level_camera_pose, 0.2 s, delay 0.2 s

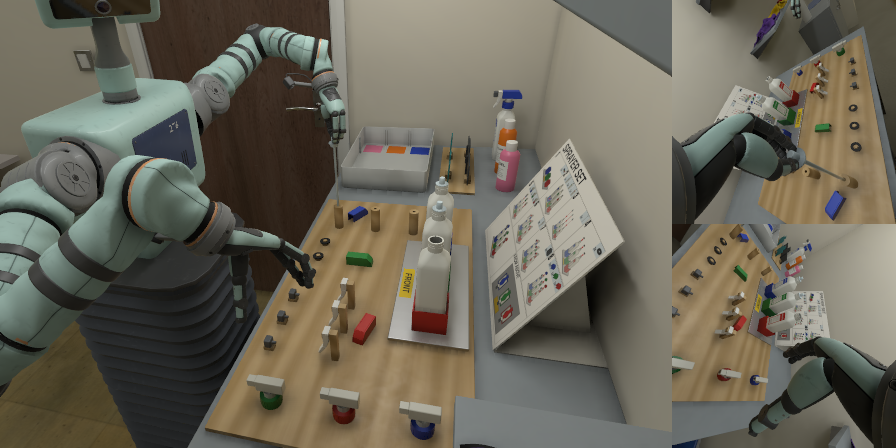R -100 376 441, 22 94 -26, 76 1 65, 81, tips 13 -10 103, 20 89 104, 6 90 105. L -23 380 1027, 1 100 0, -51 0 86, 2, tips 12 -30 104, 20 -48 106, 5 -42 104. Base. Camera 647, -3 52 85, 100 5 0
R475594360522594474576501565081t500500500i500500500m500500500 L494595507501600500449500586002t500500500i500500500m500500500 B500500500

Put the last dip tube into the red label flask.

R475594360522594474576500565081 L500581495501600498443502582000t502493498i499506498
